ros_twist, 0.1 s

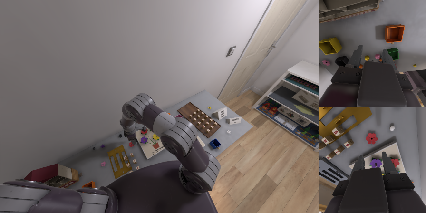R 404 49 95, -1 -1 -100, 100 -8 -1, 53. L 170 446 110, 1 0 -100, -12 -99 0, 58. Base. Head -17 50. Camera 15 -20 868, 62 -19 -76, -30 -96 0

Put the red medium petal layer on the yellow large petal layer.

right_twist: {linear: {x: 0.003, y: 0.048, z: -0.086}, angular: {x: 0.02, y: 0.00, z: 0.61}}
right_gripper: {position: 0.053}
left_twist: {linear: {x: -0.089, y: 0.229, z: 0.005}, angular: {x: -0.02, y: 0.02, z: 0.07}}
left_gripper: {position: 0.058}
cmd_vel: {linear: {x: 0.000, y: 0.000}, angular: {z: 0.00}}
head: {pan: 0.00, tilt: 0.00}
